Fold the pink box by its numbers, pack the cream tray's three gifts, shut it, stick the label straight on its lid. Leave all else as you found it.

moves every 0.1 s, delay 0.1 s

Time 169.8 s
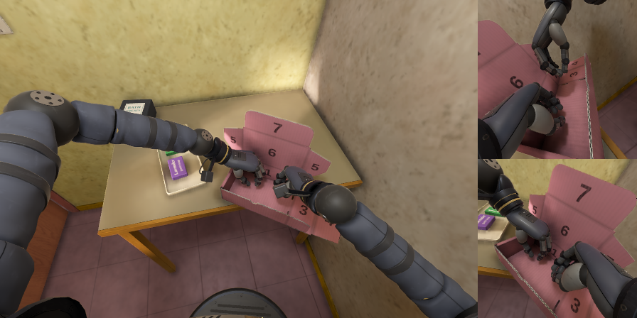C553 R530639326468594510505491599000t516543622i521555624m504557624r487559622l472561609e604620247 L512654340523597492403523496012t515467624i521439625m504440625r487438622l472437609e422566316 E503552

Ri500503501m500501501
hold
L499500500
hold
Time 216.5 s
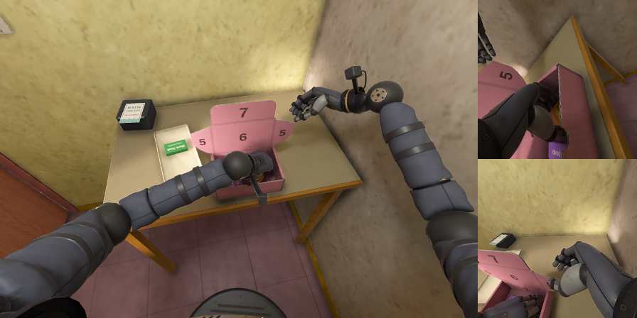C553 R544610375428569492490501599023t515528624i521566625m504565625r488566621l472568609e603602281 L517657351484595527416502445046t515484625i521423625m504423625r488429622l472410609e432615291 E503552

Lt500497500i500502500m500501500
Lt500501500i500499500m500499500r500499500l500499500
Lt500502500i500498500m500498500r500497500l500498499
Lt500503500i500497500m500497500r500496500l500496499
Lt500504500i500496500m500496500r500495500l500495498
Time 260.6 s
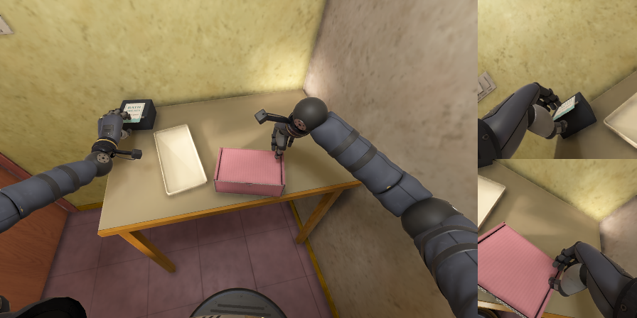C553 R531633357490598482497518598021t515529624i521565625m504565625r487565622l472568609e594602288 L400639394493566575505575434031t515476625i521430625m504430625r488429621l473427609e382590274 E503552

L499508518
L499507520
L499503516
L500502511
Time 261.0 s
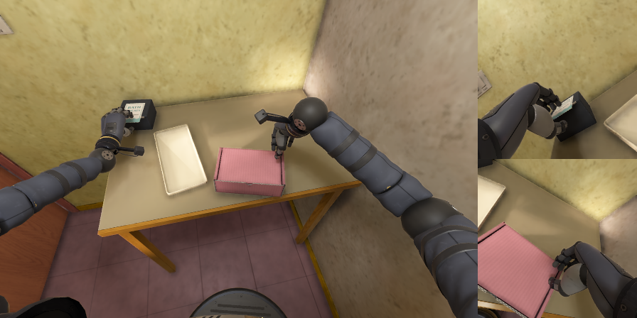C553 R531633357490598482497518598021t515529624i521565625m504565625r487565622l472568609e594602288 L400642400493566575505575434031t515476625i521430625m504430625r488429621l473427609e387594279 E503552

L499500507
hold
hold
Lt500495500i500504500m500504500r500504500l500504500
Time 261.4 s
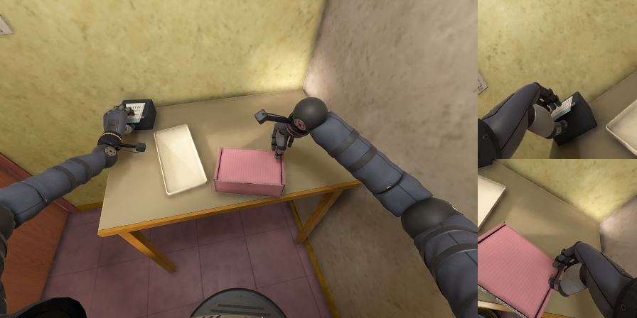C553 R531633357490598482497518598021t515529624i521565625m504565625r487565622l472568609e594602288 L399642403493566575505575434031t515476625i521430625m504430625r488429621l473427609e389594281 E503552

Lt500494500m500505500r500505500l500505500
Lt500494500i500505500m500505500r500505500l500505500
Lt500495500i500505500m500505500r500505500l500505500
Lt500495500i500505500m500505500r500505500l500505500
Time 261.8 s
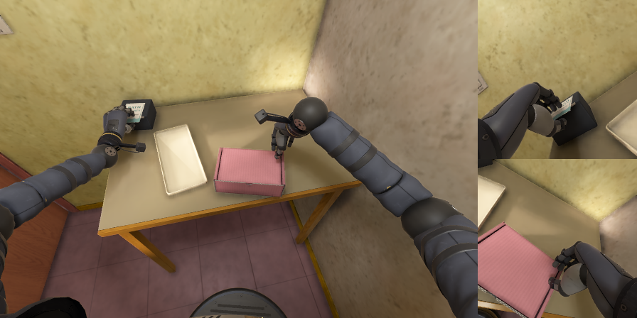C553 R531633357490598482497518598021t515529624i521565625m504565625r487565622l472568609e594602288 L399642403493566575505575435020t515470625i521435625m504435625r488435621l473433609e389594281 E503552

Lt500495500i500505500m500505500r500505500l500505500
Lt500495500i500505500m500505500r500505500l500505500
Lt500495500i500505500m500505500r500505500l500506500
Lt500495500i500505500m500505500r500505500l500506500
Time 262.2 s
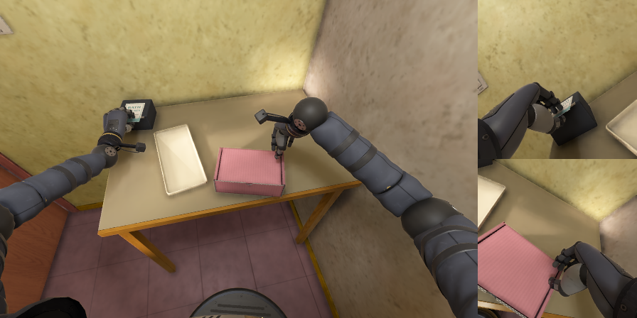C553 R531633357490598482497518598021t515529624i521565625m504565625r487565622l472568609e594602288 L399643403493566575505575434007t515464625i521442625m504442625r488441622l473439609e389594281 E503552

Lt500494500i500505500m500505500r500505500l500506500
Lt500497499i500502499m500501499r500506500l500505500
Lt501492497i500504498m500502498
L500500501t501491496m500503498r500501499
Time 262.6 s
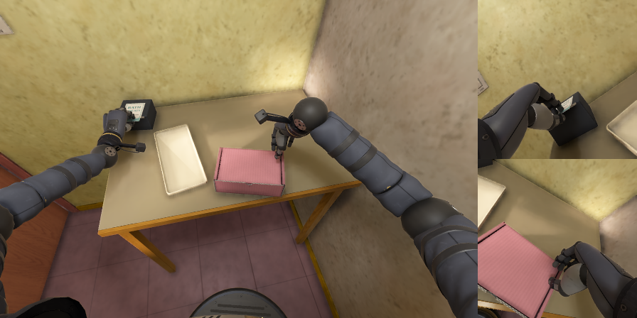C553 R531632357490598482497518598021t515529624i521565625m504565625r487565622l472568609e594602289 L399642403493566575505576435004t515463625i521444626m504443626r487447622l472447610e389594281 E503552

L500493501503500500500t501490497i500505499m500503499r500502499l500502500
L500486501506500500500m500503499
L500481502507500500500t501493498i499506498m500503499
L500477503507500500500t500494498i499507497e496493501
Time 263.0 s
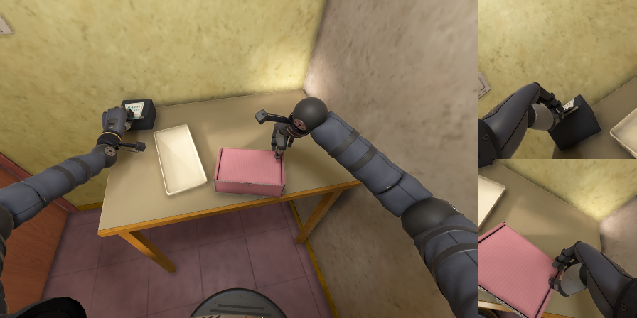C553 R531633357490598482497518598021t515529624i521565625m504565625r487565622l472568609e594602288 L399638403493561579505579439000t515457623i521446626m504446625r487449621l473449610e388594280 E503552

L500474505507501500500t501493498i499507497
L500473506508501500500t501494498
L499470505509500501500i500506498
L500468502509500501500m501502499
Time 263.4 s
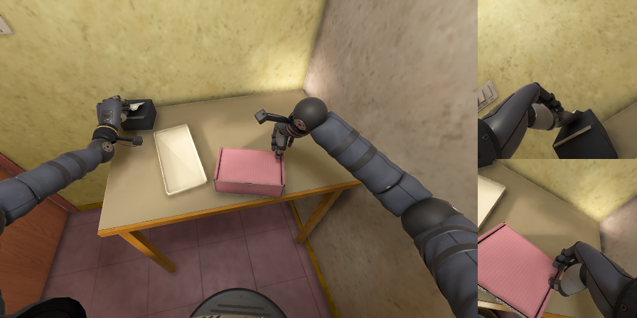C553 R531632357490598482497518598021t515529624i521565625m504565625r487565622l472568609e594602288 L399628406493553584504585447000t515457624i521446625m504446625r487449621l473449610e387591281 E503552

L500471500508500501500
L500479498506500500500
L500488499
L500496500501500500500
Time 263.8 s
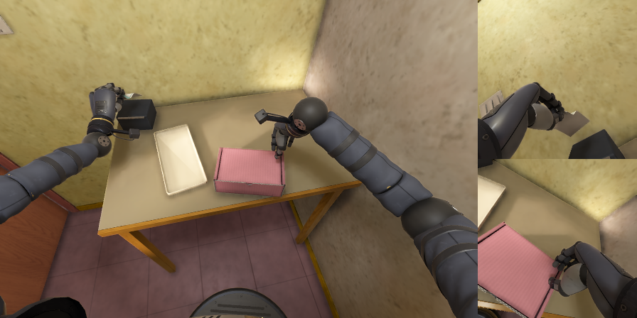C553 R531632357490598482497518598021t515529624i521565625m504565625r487565622l472568609e594602288 L399615406493543590504590457000t515457624i521447625m504446625r487449621l473449610e385589280 E503552

hold
hold
L518501490500501501500
L535501480500502501500
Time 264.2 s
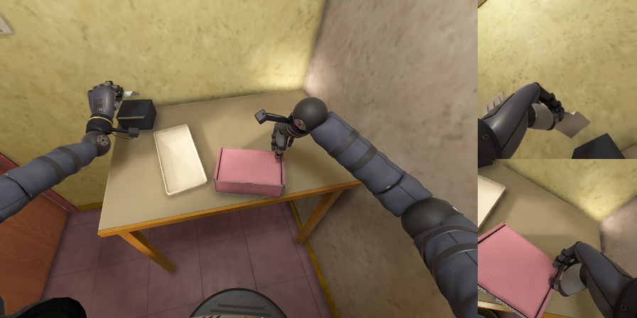C553 R531633357490598482497518598021t515529624i521565625m504565625r487565622l472568609e594602288 L400615406492542590503591458000t515457624i521447625m505446625r487449621l473449610e385590279 E503552

L542501476500503501500e495502491
L542500477500503501500t502493498i499507497m500503499e497501493
L541501477500503502500t501495498e499504494
L541501477500503502500e501506495
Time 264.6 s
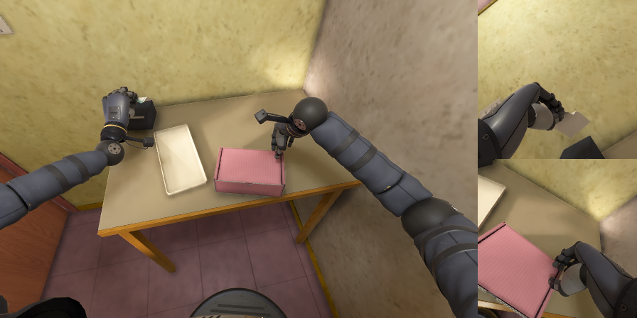C553 R531633357490598482497518598021t515529624i521565625m504565625r487565622l472568609e594602288 L418615396495542590500591458000t515457624i521447625m504447625r487449621l473449610e383591276 E503552

L541501477500503501500i499506498m500502499e502506497
L542501477501503501500t502494498e504507499
L542501477501504501500
L542501478500504501500
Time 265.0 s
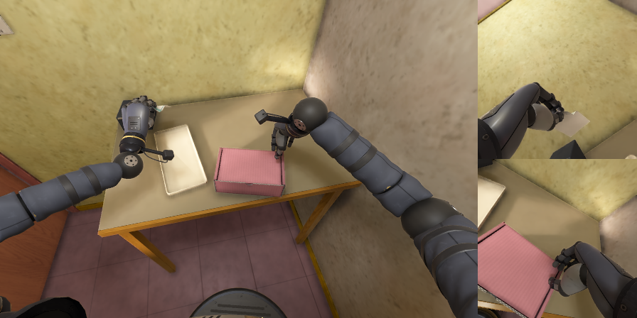C553 R531633357490598482497518598021t515529624i521565625m504565625r487565622l472568609e594602288 L436616386498542591496591458000t515458624i521447625m504447624r487449621l473449610e385594275 E503552

L541501478500503501500
L541501477500503501500
L541501477500503501500e511511504
L542501477500503502500e512511505
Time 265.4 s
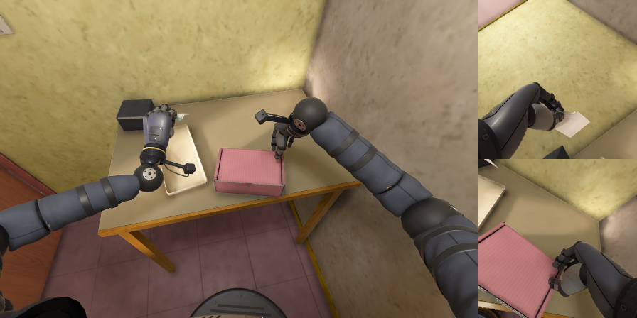C553 R531633357490598482497518598021t515529624i521565625m504565625r487565622l472568609e594602288 L454616376502542591493591458000t515458624i521447625m504447624r487449621l473449610e389600275 E503552

L541500477500503502500e514513505
L541501477500503501500
L541500477500503501500
L542501477500504501500
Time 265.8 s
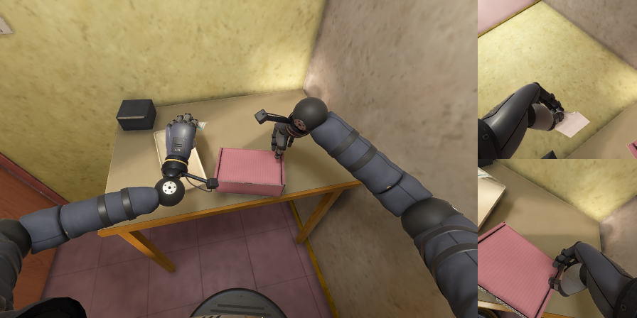C553 R531632357490598482497518598021t515529624i521565625m504565625r487565622l472568609e594602288 L472616366505542591489590459000t515458624i521447625m504447624r487449621l473449610e396606277 E503552

L542501477500504501500e522515505
L541501478500503501500e524515505
L541502478500502501500e528517504
L542505479500502501500e531518502
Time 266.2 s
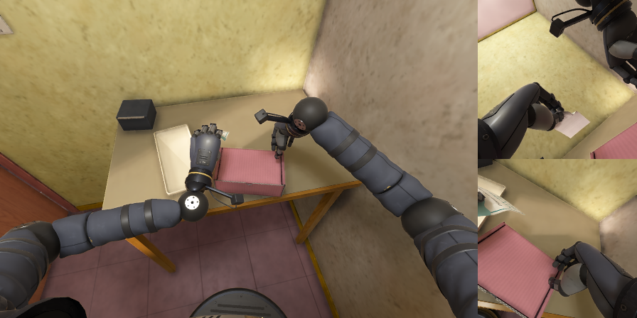C553 R531632357490598482497518598021t515529624i521565625m504565625r487565622l472568609e594602288 L490617356508542590486590459000t515458624i521447625m504447624r487449621l473449610e407613279 E503552

L541508480e533518501
L539510482e534516500
L531508487
L521505491
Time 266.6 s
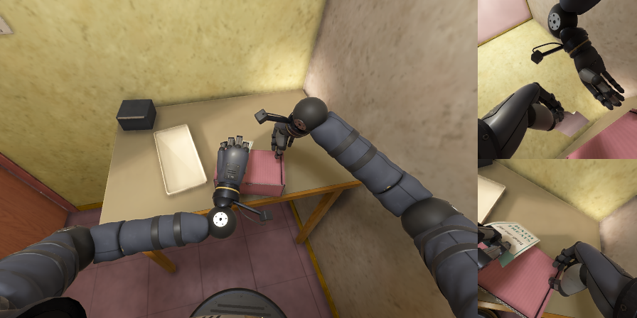C553 R531632357490598482497518598021t515529624i521565625m504565625r487565622l472568609e594602288 L508620348509542590484590460000t515458624i521447625m504447624r487449621l473449610e421620279 E503552

L509503495
L502501498
hold
hold
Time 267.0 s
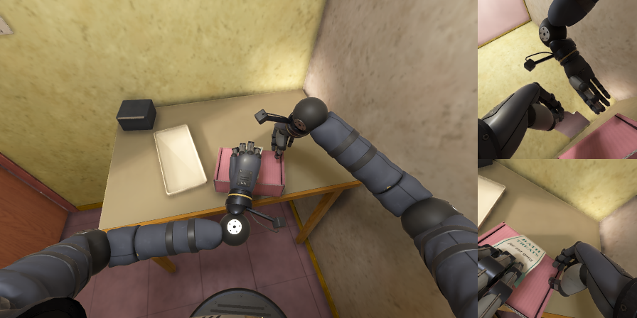C553 R531633357490598482497518598021t515529624i521565625m504565625r487565622l472568609e594602288 L512622346509542590484590460000t515458624i521447625m504447624r487449621l473449610e423621279 E503552

L501509499500500501500
L502517498
L501519496
L500517495
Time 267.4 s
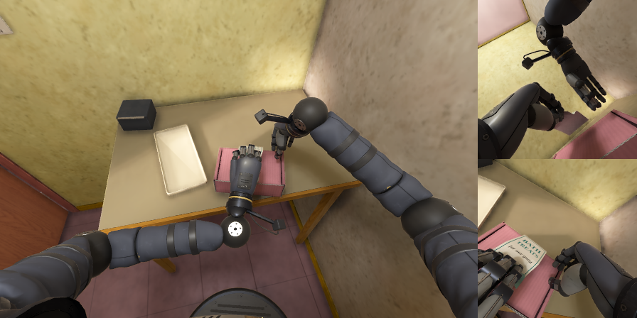C553 R531633357490598482497518598021t515529624i521565625m504565625r487565622l472568609e594602288 L512626346509542590484590460000t515458624i521447625m504447624r487449621l473449610e424623277 E503552

L499516493
L499515493
L499514493e501501498
L500513495
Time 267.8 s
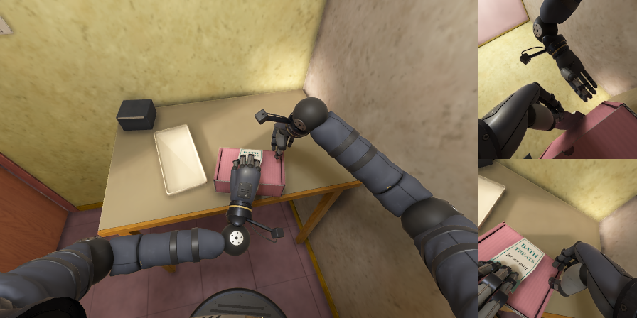C553 R531633357490598482497518598021t515529624i521565625m504565625r487565622l472568609e594602288 L512633343509542590484590460000t515458624i521447625m504447624r487449621l473449610e424624275 E503552

L500509497
L500506498
L500503498
L500501499
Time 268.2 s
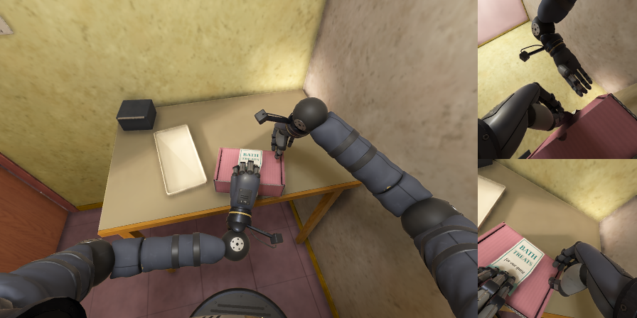C553 R531633357490598482497518598021t515529624i521565625m504565625r487565622l472568609e594602288 L512637342509542590484590460000t515458624i521447625m504447624r487449621l473449610e424624274 E503552

hold
hold
L500500499500499501500
L501500498
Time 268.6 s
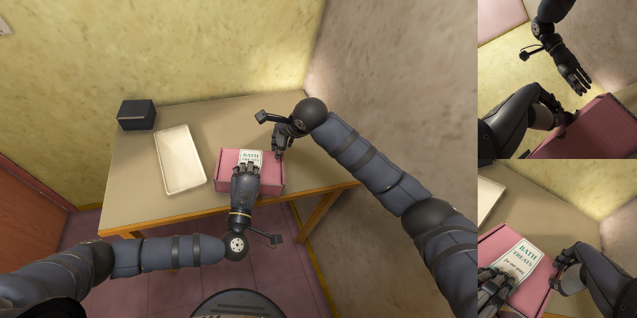C553 R531633357490598482497518598021t515529624i521565625m504565625r487565622l472568609e594602288 L512637342509542590484590460000t515458624i521447625m504447624r487449621l473449610e425624274 E503552

L501500497500499500500
L501500497
L500500498500499500500
L500499499
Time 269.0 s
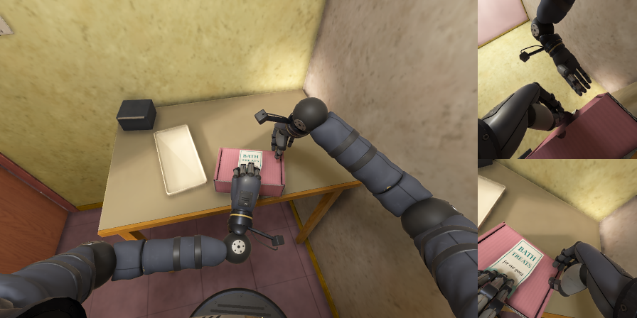C553 R531633357490598482497518598021t515529624i521565625m504565625r487565622l472568609e594602288 L512637341507542590484590459000t515458624i521447625m504447624r487449621l473449610e426625273 E503552

hold
hold
hold
R479501502
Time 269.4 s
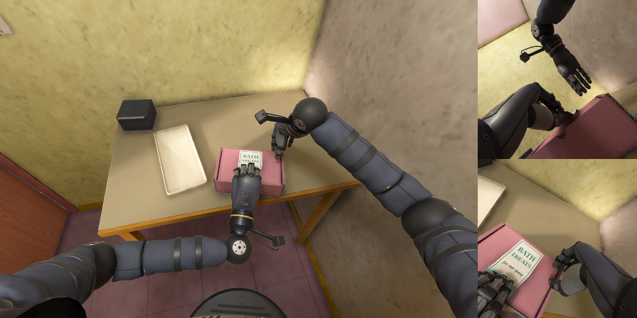C553 R531633357490598482497518598021t515529624i521565625m504565625r487565622l472568609e594602288 L512637340506542590484590459000t515458624i521447625m504447624r487449621l473449610e426625273 E503552

R458503504
R449503504
R452503504e465498516
R465505503
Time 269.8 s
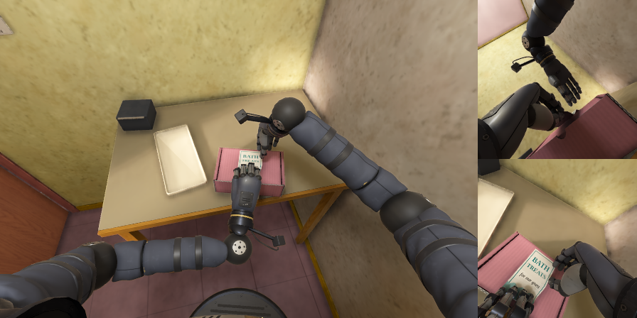C553 R514634358490598482497518598021t515529624i521565625m504565625r487565622l472568609e580603295 L512637340506542590484590459000t515458624i521447625m504447624r487449621l473449610e426625273 E503552

R480507502
R491512500
R497516499
R500513500
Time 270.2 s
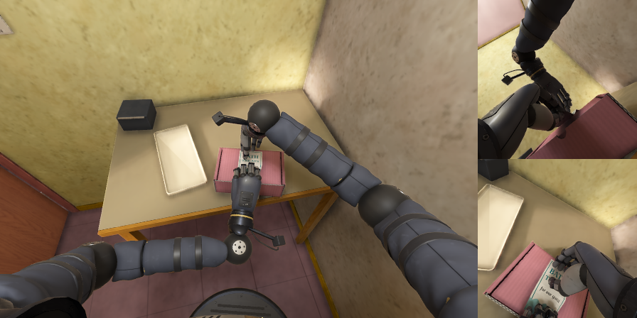C553 R506638359490598482497518598021t515529624i521565625m504565625r487565622l472568609e574604295 L512637340506542590484590459000t515458624i521447625m504447624r487449621l473449610e426625273 E503552

R501506500
R504497499
R508491499m499502501
R513490499
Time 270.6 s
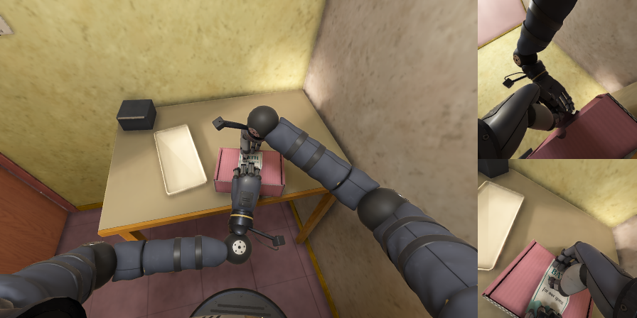C553 R507639359490598482497518598021t515529624i521565625m504564625r487565622l472568609e576604295 L512637340506542590484590459000t515458624i521447625m504447624r487449621l473449610e426625273 E503552

R517495499
R513504498
R506512499
R501514500
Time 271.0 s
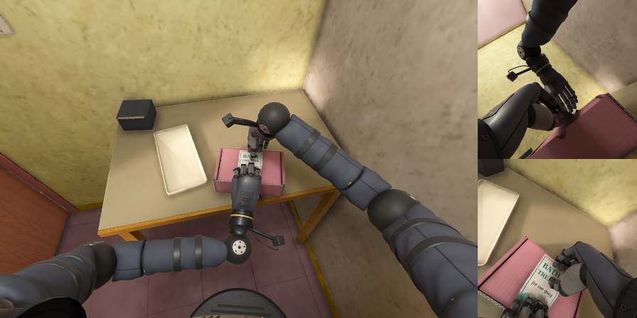C553 R512638359490598482497518598021t515529624i521565625m503565625r487565622l472568609e580604294 L512637340506542590484590459000t515458624i521447625m504447624r487449621l473449610e425625273 E503552

R500511500m501500500
R500510499m501502501
R500510499499500499500m500503502r500502500
Rm500504502
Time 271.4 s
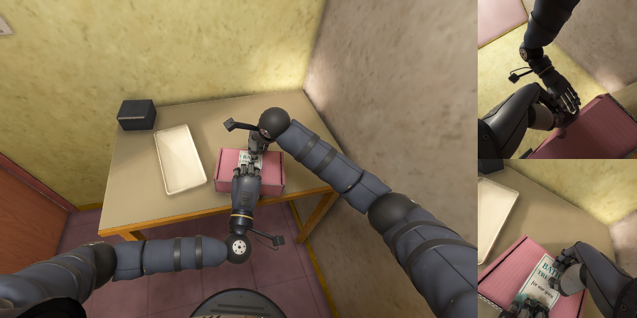C553 R512640359490598484497516599018t515529624i521563624m504562624r487563621l472568609e580605293 L512637341506542590484590459000t515458624i521447625m504447624r487449621l473449610e426625274 E503552

Ri500504501m500506502r500503501
Ri500504502m500507503
Ri501505502r500503501
Rm500508503 Lt501495499i500505498
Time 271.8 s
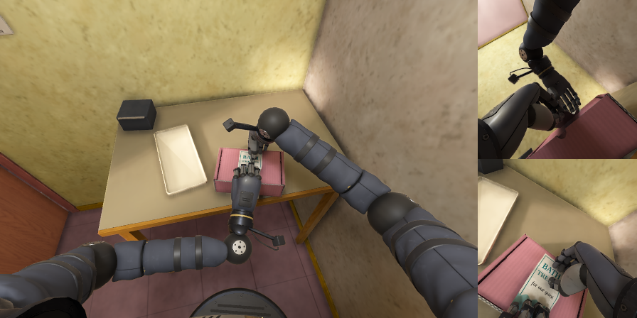C553 R512640360490598484497516599018t515529624i521562624m504562624r488564621l472568609e580605293 L512637341506542590484590459000t515458624i521447625m504447624r487449621l473449610e426625274 E503552

Ri501506502m500508503r500503501 L500500501t500498500i500502500m500501500
Rm500509504 L500499502t500501500i500499500m500499500r500499500l500499500
Ri501507502 L500498502t500502500i500498500m500498500r500497500l500497500
Rm499509504 L501498503t500504500i500496500m500496500r500496500l500496500
